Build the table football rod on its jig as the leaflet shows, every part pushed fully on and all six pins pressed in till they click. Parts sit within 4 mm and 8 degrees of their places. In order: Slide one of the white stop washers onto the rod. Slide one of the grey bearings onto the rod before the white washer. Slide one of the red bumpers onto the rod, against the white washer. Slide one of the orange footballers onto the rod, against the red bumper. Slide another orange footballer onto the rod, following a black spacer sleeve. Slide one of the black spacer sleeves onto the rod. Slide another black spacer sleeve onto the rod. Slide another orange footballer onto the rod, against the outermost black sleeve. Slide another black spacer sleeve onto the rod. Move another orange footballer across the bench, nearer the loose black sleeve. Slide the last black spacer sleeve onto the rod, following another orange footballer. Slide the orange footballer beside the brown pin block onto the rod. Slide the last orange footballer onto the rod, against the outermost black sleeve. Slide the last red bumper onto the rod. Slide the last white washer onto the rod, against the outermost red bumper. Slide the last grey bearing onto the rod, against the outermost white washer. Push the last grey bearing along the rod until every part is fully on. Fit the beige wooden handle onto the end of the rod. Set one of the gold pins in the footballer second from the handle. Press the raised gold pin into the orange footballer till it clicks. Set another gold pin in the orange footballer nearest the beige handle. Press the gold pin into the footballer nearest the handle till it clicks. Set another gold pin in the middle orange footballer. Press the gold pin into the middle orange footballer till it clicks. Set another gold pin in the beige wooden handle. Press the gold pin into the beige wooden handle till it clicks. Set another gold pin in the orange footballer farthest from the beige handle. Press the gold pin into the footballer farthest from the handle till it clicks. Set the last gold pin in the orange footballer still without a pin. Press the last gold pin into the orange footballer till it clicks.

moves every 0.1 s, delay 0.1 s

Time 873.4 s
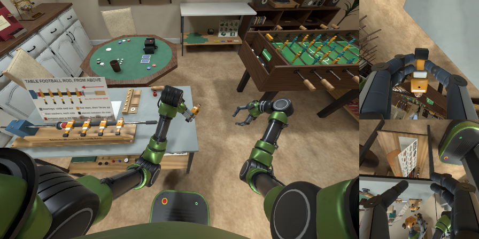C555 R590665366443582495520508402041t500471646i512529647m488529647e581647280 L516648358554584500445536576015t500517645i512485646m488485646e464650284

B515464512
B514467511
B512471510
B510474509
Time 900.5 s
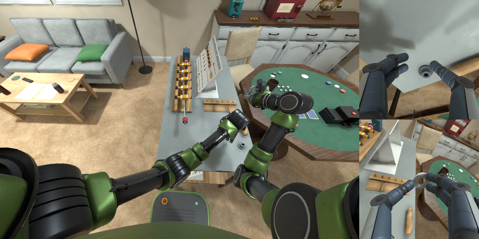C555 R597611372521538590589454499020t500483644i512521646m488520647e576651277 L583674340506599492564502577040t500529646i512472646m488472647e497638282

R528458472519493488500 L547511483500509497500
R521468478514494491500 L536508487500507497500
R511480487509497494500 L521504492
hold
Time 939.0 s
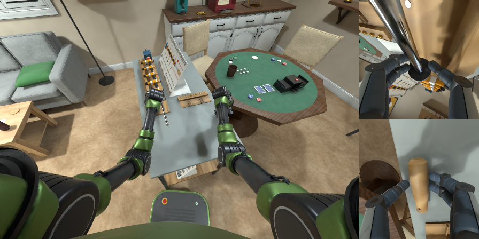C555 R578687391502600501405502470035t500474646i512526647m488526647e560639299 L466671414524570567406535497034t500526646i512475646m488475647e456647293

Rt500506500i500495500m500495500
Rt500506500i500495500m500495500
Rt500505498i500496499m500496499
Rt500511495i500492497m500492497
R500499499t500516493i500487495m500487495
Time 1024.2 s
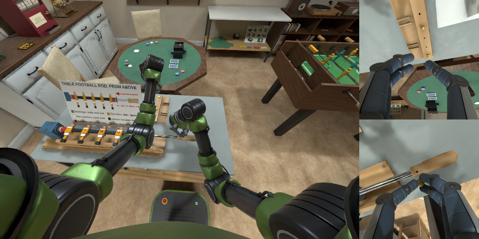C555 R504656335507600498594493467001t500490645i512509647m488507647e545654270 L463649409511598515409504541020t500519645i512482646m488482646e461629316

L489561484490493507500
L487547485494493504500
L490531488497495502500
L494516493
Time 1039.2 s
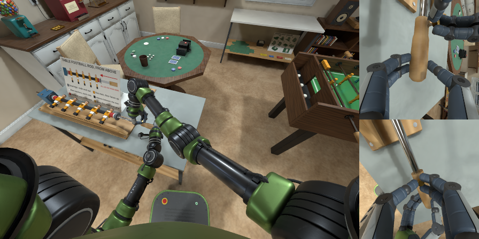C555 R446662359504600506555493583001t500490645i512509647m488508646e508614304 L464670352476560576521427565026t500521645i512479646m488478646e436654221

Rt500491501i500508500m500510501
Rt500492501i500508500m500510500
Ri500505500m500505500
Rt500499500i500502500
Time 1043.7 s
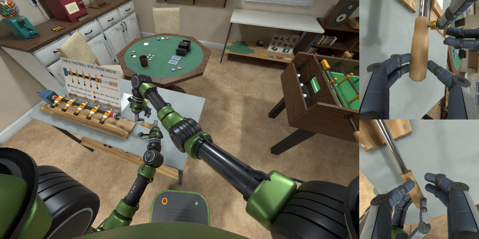C555 R449660366504600506554493584018t500483645i512518646m488518646e508609309 L463670353476560576521427565026t500521645i512479646m488478646e436654222

hold
Rt500473505
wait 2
Lt500493498i500506499m500507498
Rt500472505 Lt500501500i500501500m500501500
Lt500501500i500499500m500499500
Lt500502500i500497500m500497500
Lt500503500i500496500m500496500
Lt500507500i500494500m500494500
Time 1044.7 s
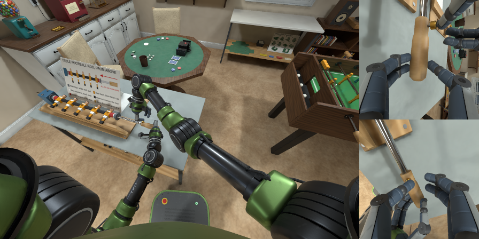C555 R449660366503600506554493584019t500483645i512518646m488518646e508609309 L463670353476560576522427565030t500524645i512477646m488476646e436654222

Rt500471504 Li500494500
hold
Rt500473504
Rt500481503
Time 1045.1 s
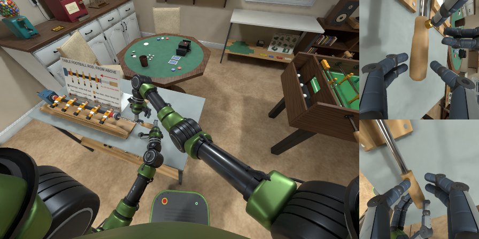C555 R449661365503600506554493584028t500474646i512518646m488518646e509610309 L463670353476560576522427565042t500530645i512471646m488471646e436654222

R499516496t500484503
Rt500485503
Rt500487503
Rt500489503
Rt500490503
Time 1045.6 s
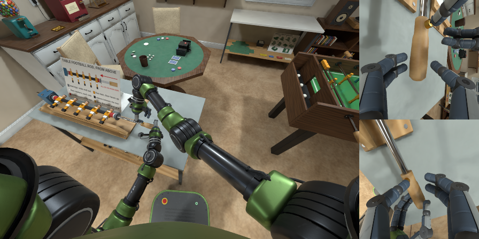C555 R449661365503600505554494584028t500473647i512518646m488518646e509610309 L463670353476560576521427565043t500531645i512470646m488470646e436654222

Rt500491503
Rt500491503
Rt500492503
Rt500493503
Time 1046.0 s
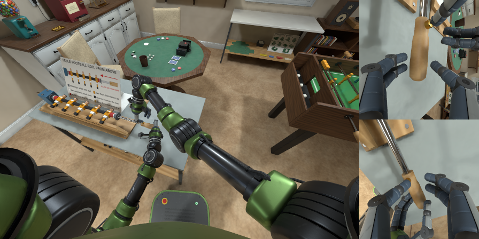C555 R449661365503600505554494584026t500476647i512518646m488518646e509610309 L463670353476560576521427565043t500531645i512470646m488470646e436654222

Rt500494503
Rt500494503 L499501501
Rt500495503 L499502502
hold
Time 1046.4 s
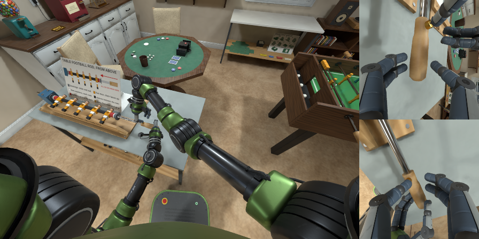C555 R449661365503600505554494584024t500478647i512518646m488518646e509610309 L463670353476560576521427565043t500531645i512470646m488470646e436654222

Rt500495502
Rt500495502
Rt500496502
Rt500496502
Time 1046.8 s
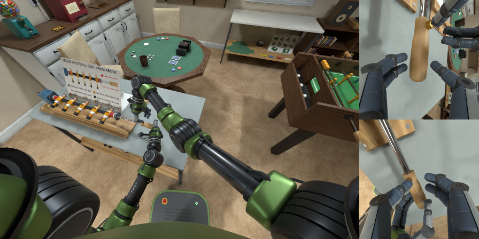C555 R449661365503600505554494584023t500479647i512518646m488518646e509610309 L463670354476560576521427565043t500531645i512470646m488470646e436654222

hold
hold
R502515500t500496501
R502510500t500497501 L499499500
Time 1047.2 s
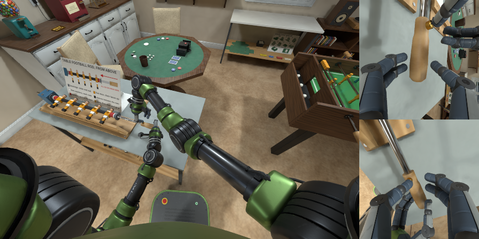C555 R449661365503600505554494584022t500479646i512518646m488518646e509610309 L463670354476560576521427565043t500531645i512470646m488470646e436654222

R503502501 L499497497
R507490502502504498500 L498493493
R513479505501509499500 L497489489
R529475511501519500500t500501500 L493482486500497497500
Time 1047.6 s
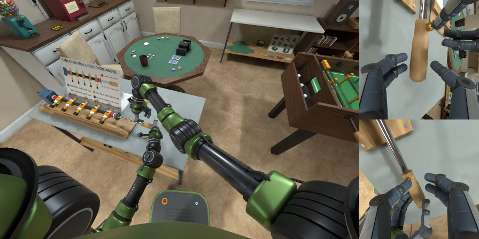C555 R450660364504600506556493583024t500477647i512518646m488518646e510610307 L463669352476560576521427565043t500531645i512470646m488470646e436654220

R547479517500527500500t500503498 L489475486500494493500
R561491522500531500500t500504498 L483470494500489488500
R567499525500531501500 L478468504500484484500
R568505526500529501500 L475470517500481483500
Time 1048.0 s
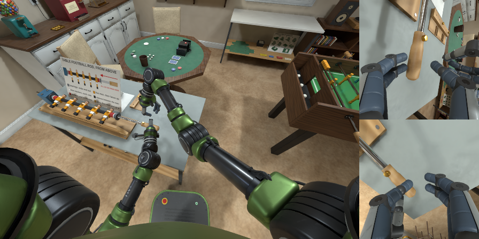C555 R465654371506600505578493563021t500480646i512518646m488518646e518618308 L459661348476563574509426566043t500531645i512470646m488470646e435653218

R568508525500528501500 L473474527500480483500
R567509524500527501500 L472481536499479484500
R567510523501527501500 L470487543498479484500
R567510523501527501500 L469495546496479485500
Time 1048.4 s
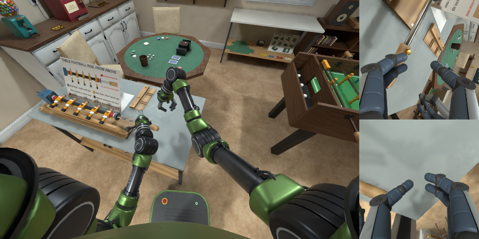C555 R488656379505600502594494534021t500480645i512518646m488518646e531626308 L449653357473568568479427565043t500531645i512470646m488470646e443657228

R567511523501526501500 L467503547493479486500
R564510522501525501500 L466512545490480487500
R560510520501523501500 L466519543488481487500
R549508516501519501500 L466523540486483487500
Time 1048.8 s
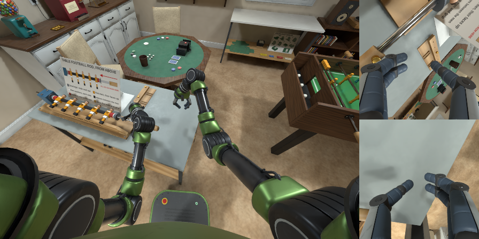C555 R509660388504600502600496504021t500480645i512518646m488518646e542630307 L437655373470578554452438562043t500531645i512470646m488470646e450659251

R538506511501515500500 L466526536485483487500
R523504506501509500500 L466526533485484487500
L466527531485485487500
R503500500 L468525528486486488500
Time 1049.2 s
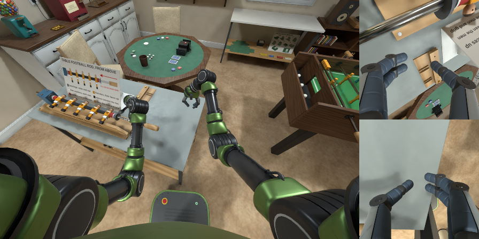C555 R522662392504600502599497487021t500480645i512518646m488518646e549632307 L426664385475591534432458560043t500531645i512470646m488470646e450656273

R501499499 L470523524486487489500
L476518518488490491500
L482513513491492493500
L490507507
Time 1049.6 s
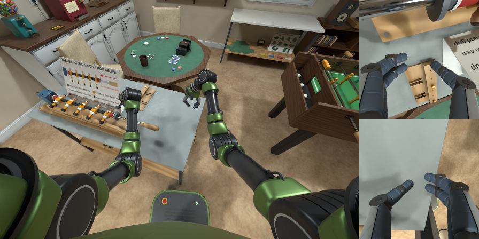C555 R522662392504600502599496487021t500480645i512518646m488518646e550632306 L416672393484597516419477554043t500531645i512470646m488470646e446649290

L495503503
hold
hold
L501498499500500500500
L501499499
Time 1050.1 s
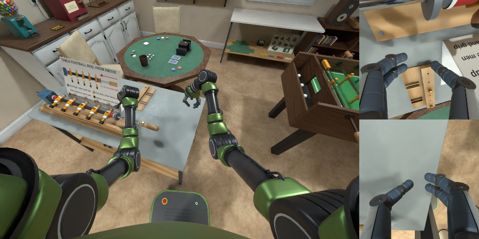C555 R522662392504600502599496487021t500480645i512518646m488518646e550632306 L414674394486598513417481553043t500531645i512470646m488470646e445647294

hold
B500503497
B501513485
B502529468
L498500500 B504544451
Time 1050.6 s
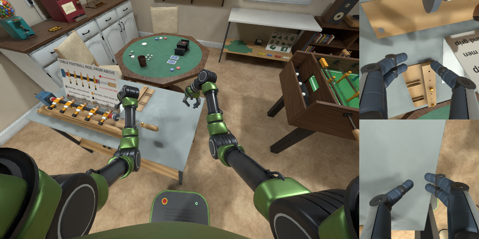C555 R521662392503600502599497487021t500480645i512518646m488518646e548632307 L413673394485598513417480553043t500531645i512470646m488470646e444647294

B505553442
B506555438
B505552442
B504543451
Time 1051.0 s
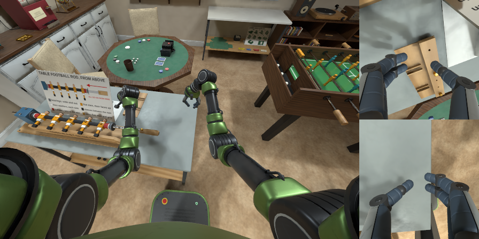C555 R523662392504600502599496487021t500480645i512518646m488518646e552632308 L415674394486598513417481553043t500531645i512470646m488470646e447646293

B503529467
B502513484
hold
hold
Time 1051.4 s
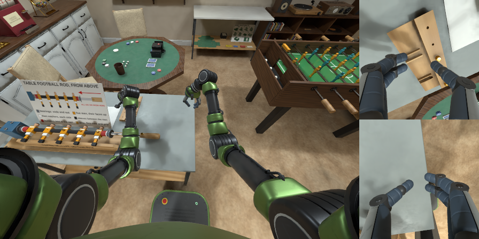C555 R523662391504600502599496487021t500480645i512518646m488518646e551632306 L415674394486598513417481553043t500531645i512470646m488470646e446646294

hold
hold
hold
hold
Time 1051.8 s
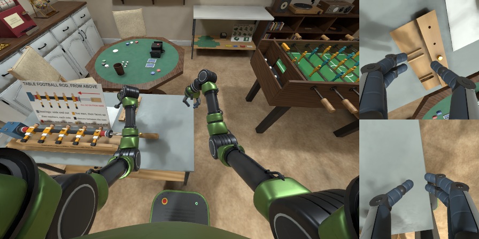C555 R522662392504600502599497487021t500480645i512518646m488518646e550632307 L414674394486598513417481553043t500531645i512470646m488470646e445646295

hold
hold
L498498502499498499500t500496500i500504500m500504500
L493499505498496498500t500489500i500511500m500512500
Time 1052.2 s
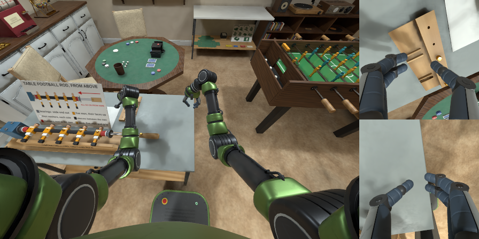C555 R522662392504600502599496487021t500480645i512518646m488518646e550632306 L414674394486598513417481553043t500531645i512470646m488470646e445646295

L486499511497492495500t500492500i500508500m500508500
L481501515495489493500t500496499i500503499m500503499
L477500520494486492500t500498500i500502500m500503500
L474501521494485491500t500497500i500502500m500503500
